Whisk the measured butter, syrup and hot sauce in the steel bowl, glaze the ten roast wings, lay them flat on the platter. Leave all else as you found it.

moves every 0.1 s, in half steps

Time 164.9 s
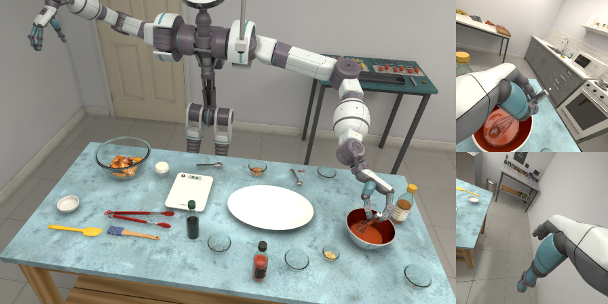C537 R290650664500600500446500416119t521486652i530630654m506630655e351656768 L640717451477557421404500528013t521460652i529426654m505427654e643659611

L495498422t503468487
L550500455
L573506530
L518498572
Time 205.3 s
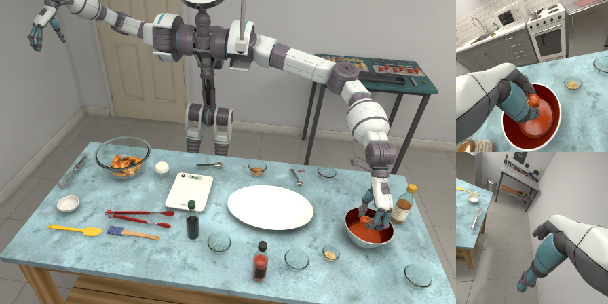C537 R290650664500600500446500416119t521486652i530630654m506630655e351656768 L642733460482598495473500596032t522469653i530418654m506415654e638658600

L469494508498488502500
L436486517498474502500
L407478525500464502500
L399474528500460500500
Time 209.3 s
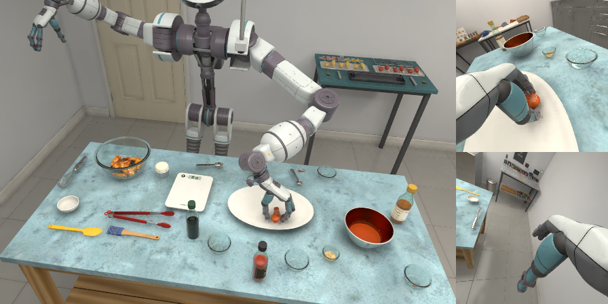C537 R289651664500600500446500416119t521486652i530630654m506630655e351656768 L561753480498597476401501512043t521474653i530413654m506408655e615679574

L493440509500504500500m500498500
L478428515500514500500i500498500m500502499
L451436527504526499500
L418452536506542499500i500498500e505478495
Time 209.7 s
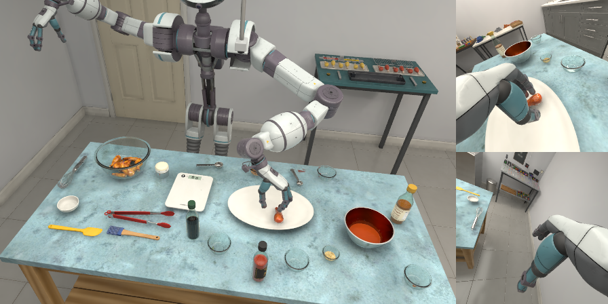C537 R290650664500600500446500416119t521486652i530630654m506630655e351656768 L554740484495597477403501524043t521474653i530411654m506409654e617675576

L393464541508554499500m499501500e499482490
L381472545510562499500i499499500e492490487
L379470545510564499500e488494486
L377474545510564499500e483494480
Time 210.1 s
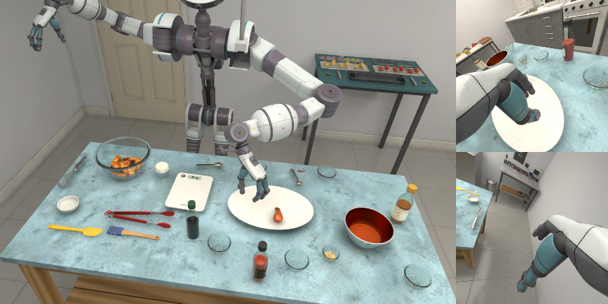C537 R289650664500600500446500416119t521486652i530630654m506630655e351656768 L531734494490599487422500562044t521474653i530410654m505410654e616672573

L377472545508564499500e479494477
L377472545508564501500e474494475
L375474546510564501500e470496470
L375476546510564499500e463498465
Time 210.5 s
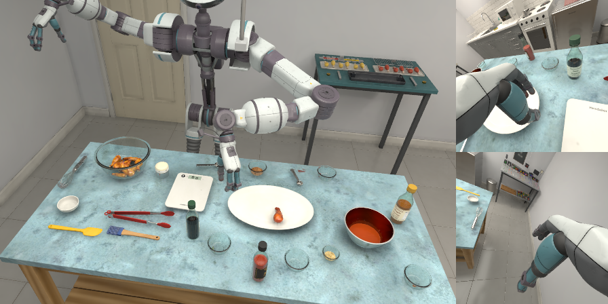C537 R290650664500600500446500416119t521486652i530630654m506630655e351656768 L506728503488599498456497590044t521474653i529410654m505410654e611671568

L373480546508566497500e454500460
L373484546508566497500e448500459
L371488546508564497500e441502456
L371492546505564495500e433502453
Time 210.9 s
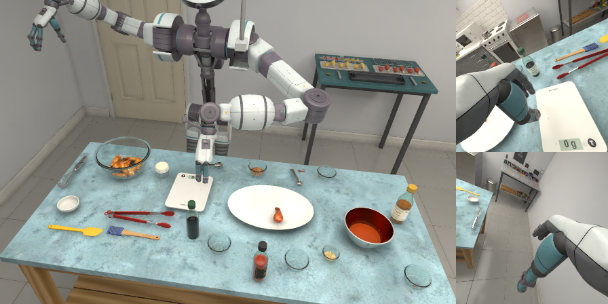C537 R290650664500600500446500416119t521486652i530630654m506630655e351656768 L481725513493600507499493600044t521474653i529410654m505410654e600671559

L371496548503564495500e425504452
L371496546503564495500e418502451
L369498549503564494500e410500452
L369496549501564494500e405498453
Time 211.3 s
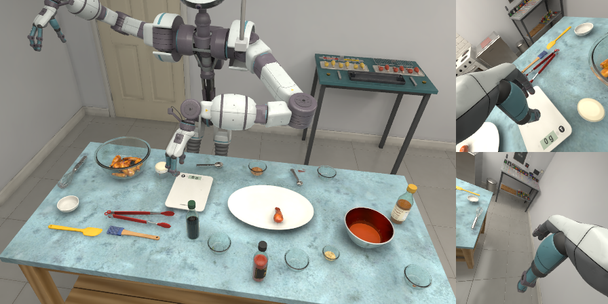C537 R290650664500600500446500416119t521486652i530630654m506630655e351656768 L455724523503600509542490590044t521474653i529410654m505410654e583671549

L369496549499564494500e399496458
L370500551499564494500e395496460
L370496551499564494500e390492465
L370498551499564494500e385490470
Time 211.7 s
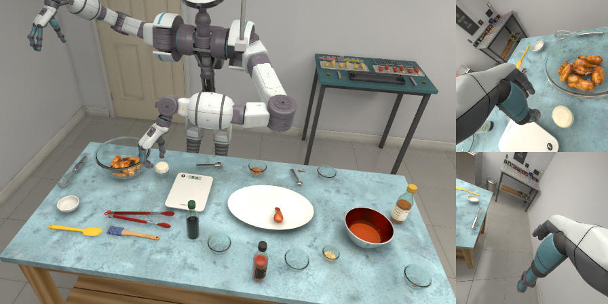C537 R290650664500600500446500416119t521486652i530630654m506630655e351656768 L430724533512599505576487564044t521474653i529410654m505410654e562670541

L372496550497562496500e383490474
L375496548495560497500e384490480
L389498544497556496500e393492487
L410496535498544498500e412492494
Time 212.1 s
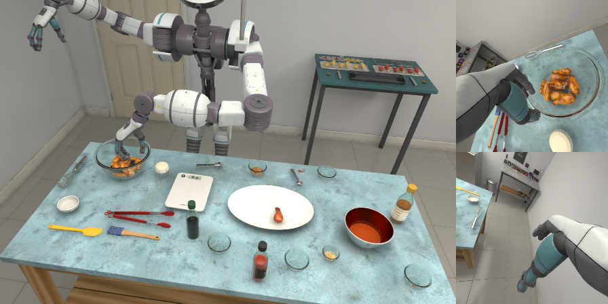C537 R289650664500600500446500416119t521486652i530630654m506630655e351656768 L406723542517599497595485529044t521474653i529410654m505410654e538667536

L439500525498530500500
L471500512
L492500501500504500500
L502500500
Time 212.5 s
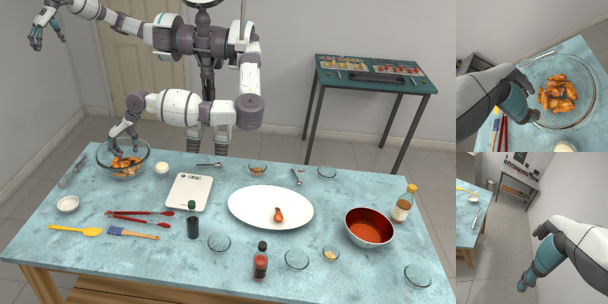C537 R290650664500600500446500416119t521486652i530630654m506630655e351656768 L400723544517598494597485520044t521474653i529410654m505410654e530667536

hold
L500500500500498502500t500501500i500499501m500499501
L494502501499486504500t500502500i500498501m500498501
L488506504495470509500i500498500
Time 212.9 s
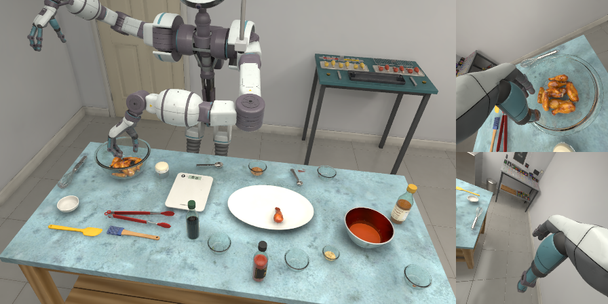C537 R289650664500600500446500416119t521486652i530630654m506630655e351656768 L400723544515599495596487526046t521475653i529409655m505409655e531667536

L485510506494454513500
L481512507492444517500
L479510507490440518500
L479512507490440518500e465538511
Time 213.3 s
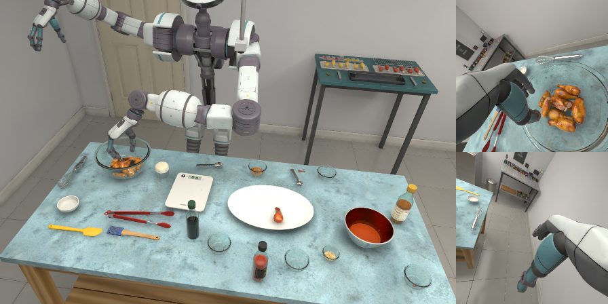C537 R290650664500600500446500416119t521486652i530630654m506630655e351656768 L396725545506600494580499560047t521476653i529408655m505408655e528674538

L477518509490442516500e458540514
L478532513490448516500e452548517
L484552512493464509500e462550519
L491572507e482546517
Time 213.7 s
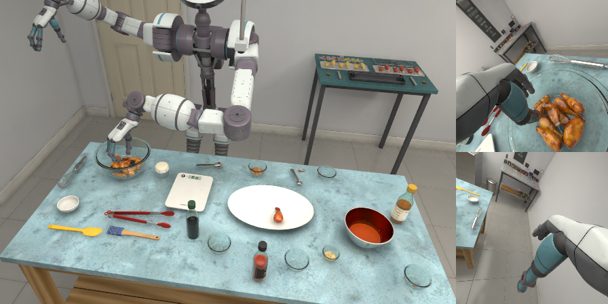C537 R289651664500600500446500416119t521486652i530630654m506630655e351656768 L392733547500600491558508581048t521476653i529408655m505408655e520683541

L496570501e496536515
L500564498498500500500e502530512
L500544498
L500532498
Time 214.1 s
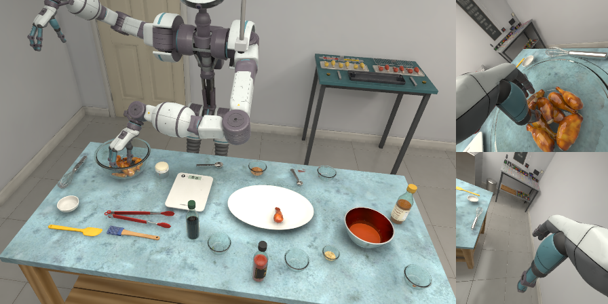C537 R290650664500600500446500416119t521486652i530630654m506630655e351656768 L391744547500599490557509581048t521476653i529408655m505408655e519690543

L500518498
hold
hold
hold
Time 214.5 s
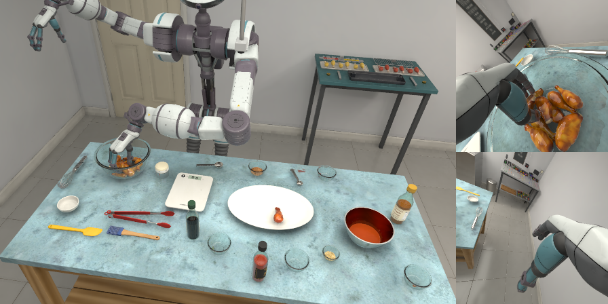C537 R289650664500600500446500416119t521486652i530630654m506630655e351656768 L391746547499599489557509581048t521476653i529408655m505408655e519691544

L500504500
L500508500
hold
hold
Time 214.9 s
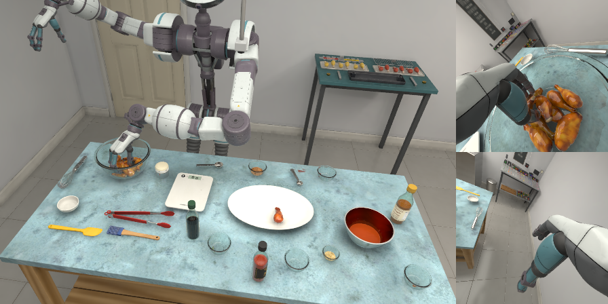C537 R289650664500600500446500416119t521486652i530630654m506630655e351656768 L391747547500599490557509581048t521476653i529408655m505408655e519692544

hold
hold
L500504498
L500508498
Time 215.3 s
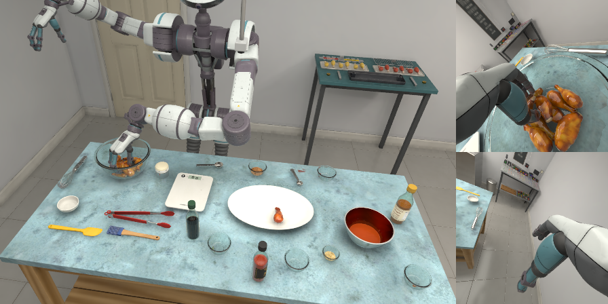C537 R290650664500600500446500416119t521486652i530630654m506630655e351656768 L391747546499599490557509581048t521476653i529408655m505408655e519692544

hold
hold
hold
Lt501498500i500502500m500503500
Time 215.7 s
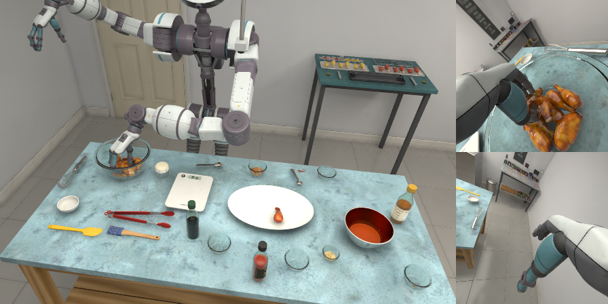C537 R290650664500600500446500416119t521486652i530630654m506630655e351656768 L391747546500599490557508581048t521476653i529408655m505408655e519692544

Lt500494500i500505500m500506500
hold
Lt500495500i500505500m500506500
Lt500496500i500505500m500506500
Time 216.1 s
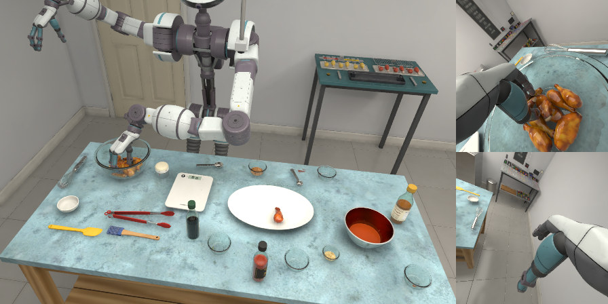C537 R290650664500600500446500416119t521486652i530630654m506630655e351656768 L391747547500599490557508581037t521472653i529414655m505415655e519692544

Lt500496500i500505500m500506500
Lt500495500i500505500m500506500
Lt500494500i500505500m500506500
Lt500494500i500505500m500506500
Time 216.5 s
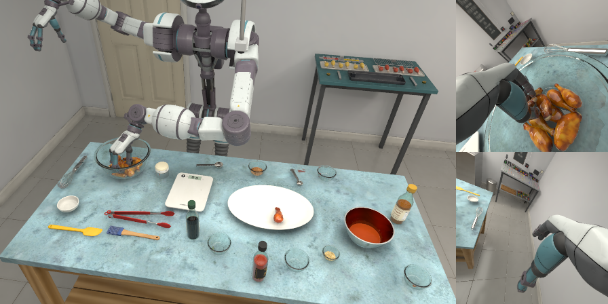C537 R290650664500600500446500416119t521486652i530630654m506630655e351656768 L391747547500599490557508582027t522469654i529420655m505423655e519692544

Lt500494499i500505500m500506499
Lt499493499i500505500m500501499
Lt499494500i500505500
Lt500501500i500505500
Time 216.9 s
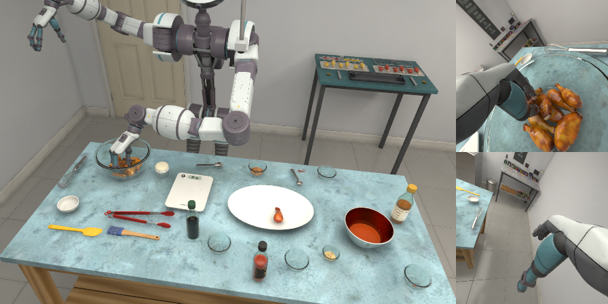C537 R289650664500600500446500416119t521486652i530630654m506630655e351656768 L391748546500599490557509581017t521462653i529425655m505424654e519692544

Lt500500499i500501500m500502500
Lt501496498i500503498m500503499
Lt501492498i500505498m501504499
Li500505498
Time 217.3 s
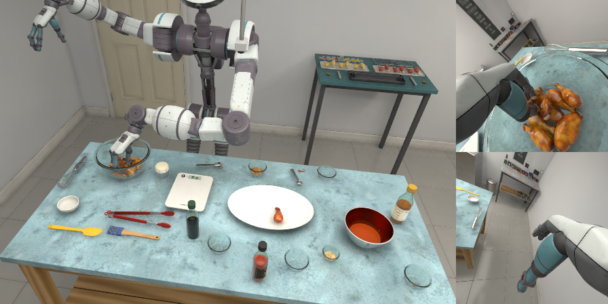C537 R289650664500600500446500416119t521486652i530630654m506630655e351656768 L391748546500599490557509581015t522462652i530426654m506426654e520692544

L500498500
L500496500m500503499
L500490500t500495499
L500484502t500496499i500503499m500502499
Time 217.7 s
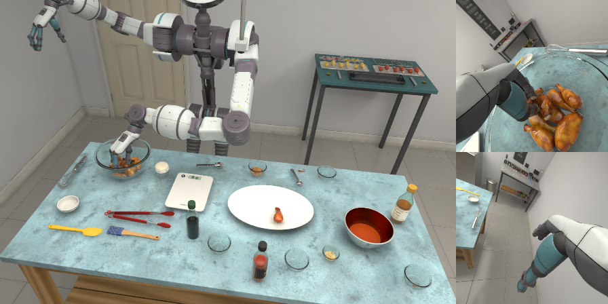C537 R289650664500600500446500416119t521486652i530630654m506630655e351656768 L391747546499599489557509581014t522461652i530427654m506427654e520692544

L500470502e499482492
L500456502e496474488
L500440500502500500500e496468488
L500432502506500499500e498466488
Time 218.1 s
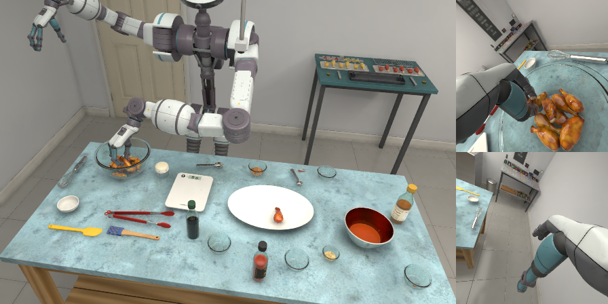C537 R289650664500600500446500416119t521486652i530630654m506630655e351656768 L392737547499600490557508581014t521461652i530427654m506427654e519687542

L506424499508500499500e502462486
L512426498508500499500e508464487
L519436491508500499500e516470488
L521452491506500499500e521476491
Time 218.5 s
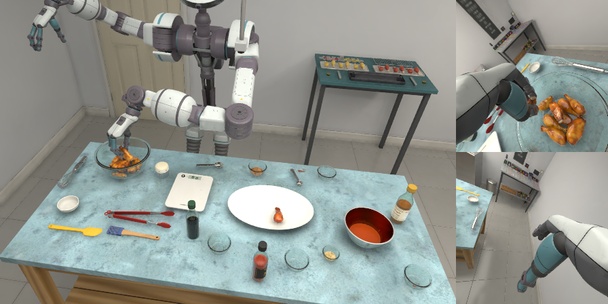C537 R289650664500600500446500416119t521486652i530630654m506630655e351656768 L394723546500600496558504582014t521461652i530427654m506427654e521680540

L515478492504500499500
L506492497502500500500
L500500500
hold
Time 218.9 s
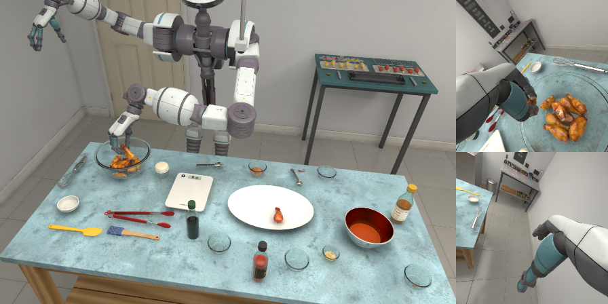C537 R290650664500600500446500416119t521486652i530630654m506630655e351656768 L396721546500600497558503582014t521461652i530427654m506427654e523679539

Lt501496500
L517498494
L546496483498496498500
L581492472496492499500t501495499m500502500e574490496
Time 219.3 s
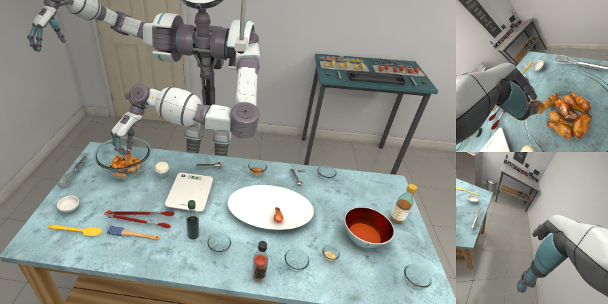C537 R289651664500600500446500416119t521486652i530630654m506630655e351656768 L401721544500600496556503583010t522458652i530429653m506428653e526679539

L608490465496490499500t500497499i500502500m500502500e600486496
L625488456496490499500t500497499i500502500m500502500e617484502
L629490456495490497500t499503501i500497501m500499501e622484509
L627488456494490497500t499500501i500500501m500502501e621480515
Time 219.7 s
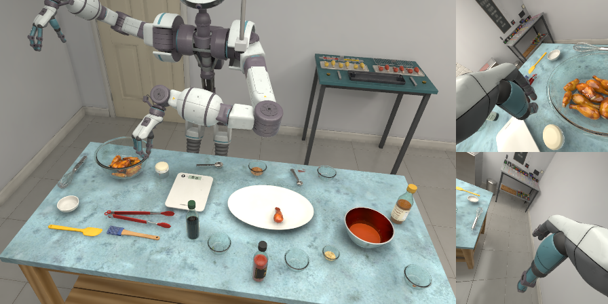C537 R290650664500600500446500416119t521486652i530630654m506630655e351656768 L426718535502600492550506586008t522457652i530429654m506429654e549676539

L625488456494488497500i500502501m500503500e620478522
L627492456495488495500t500497501m500505500e619480528
L627492454495488495500t500496500i500505500m500505500e618480534
L604496463495490497500t500496500i500505500e597482533
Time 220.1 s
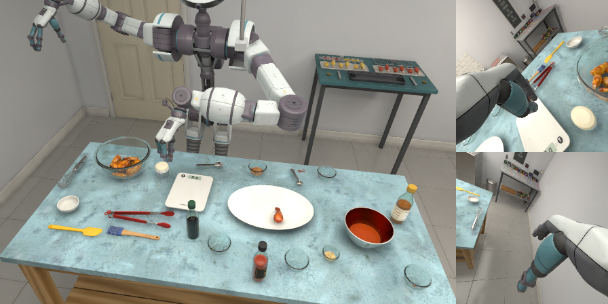C537 R289650664500600500446500416119t521486652i530630654m506630655e351656768 L451717526504599488543509590001t522455653i530433655m506434655e573672545

L558500482t500495500e551490519
Li500502500
Lt500496500
Lt500498499i500503499m500501500
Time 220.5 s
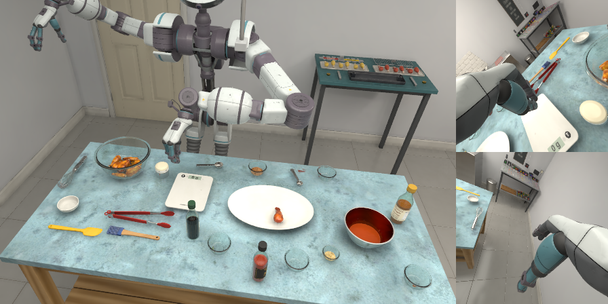C537 R289650664500600500446500416119t521486652i530630654m506630655e351656768 L456717525505599488542509590000t522451653i530435655m506435654e580671547

Lt500494498i500505498m500502499
Lt501492497i500507497m500503498
Lt500497499i500503499m500501500
L481502509500514500500t500502500i500498500m499495501
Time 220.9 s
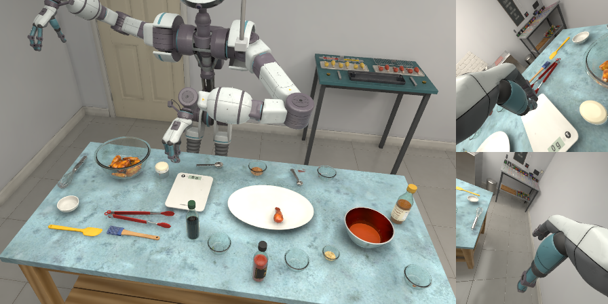C537 R290650664500600500446500416119t521486652i530630654m506630655e351656768 L456717525505599488543509590000t521450653i530436655m506437654e580671547

L450504521502532502500t500514501i500485502m499483502
L422506531502548502500t500525501i500478501m500474501
L406508537503558504500t500524500i500478500m500481499e461498483
L399508540503564504500i500483499m500485500e455494480
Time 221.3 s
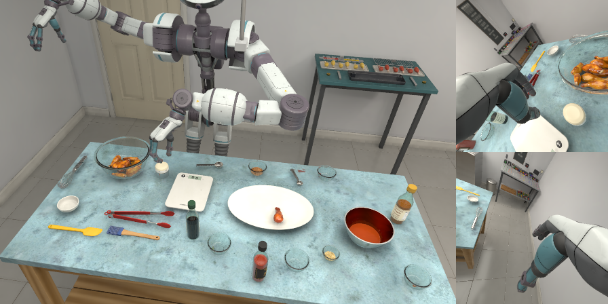C537 R289650664500600500446500416119t521486652i530630654m506630655e351656768 L440718531500599488570508571040t521474654i530414655m506413654e575671545

L397508541503564504500m500492500e451494481
L397508541503564504500e443494482
L397508541505566505500e437492481
L399508540505566505500e430490477
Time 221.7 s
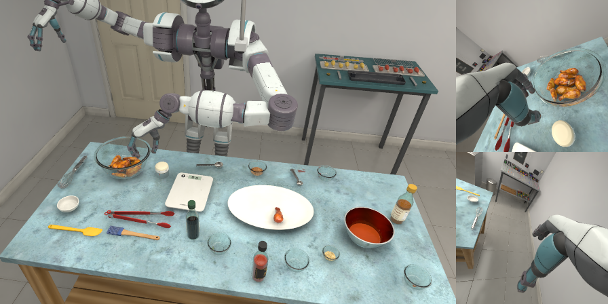C537 R290650664500600500446500416119t521486652i530630654m506630655e351656768 L419720540495599491594508533051t521478653i530407655m506407655e563669541

L398508538505564505500e422490479
L410506533503556504500e423490483
L427504526503544504500e434492489
L456504518503528504500
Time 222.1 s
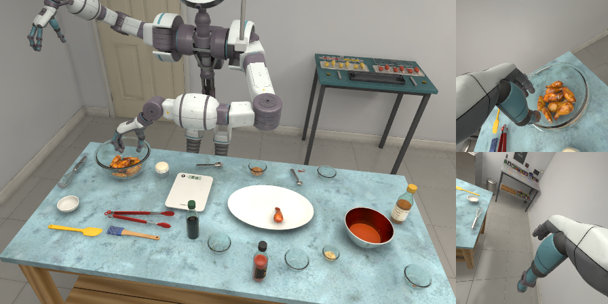C537 R289651664500600500446500416119t521486652i530630654m506630655e351656768 L402721546491599495600509498051t521478653i530407655m506406655e548667537

L481502509
hold
hold
hold
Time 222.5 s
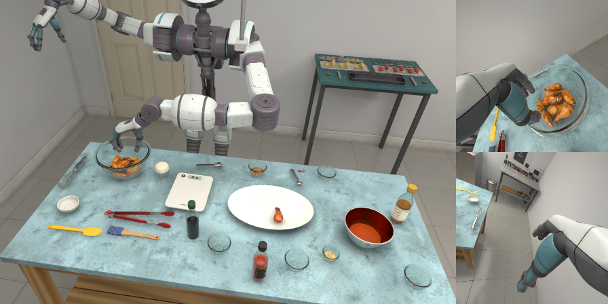C537 R290650664500600500446500416119t521486652i530630654m506630655e351656768 L401721547490599496599510495051t521478653i530407655m506406655e545667537

L485502506502516500500
L471504510502532500500
L458504514502544502500
L452504515502548502500
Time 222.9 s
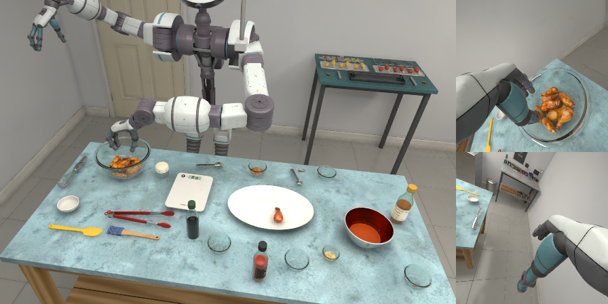C537 R289650664500600500446500416119t521486652i530630654m506630655e351656768 L395722549489599500596510473051t521478653i530407655m506406655e540668536

L448504517502552502500
L448504519502554502500
L450502519503554504500
L452504519503552504500e411520512
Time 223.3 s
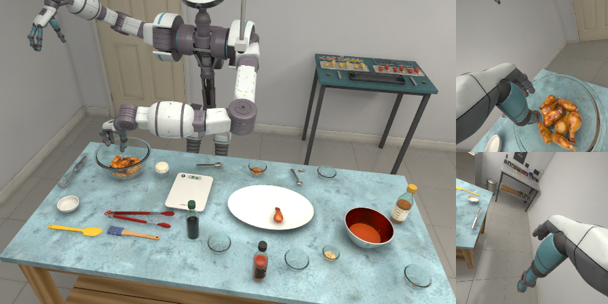C537 R290650664500600500446500416119t521486652i530630654m506630655e351656768 L385722553488599506579513440051t521478653i530407655m506406655e523674538

L460502514500542502500e421510511
L469502510500532500500e435504509
L483502506500518500500
hold
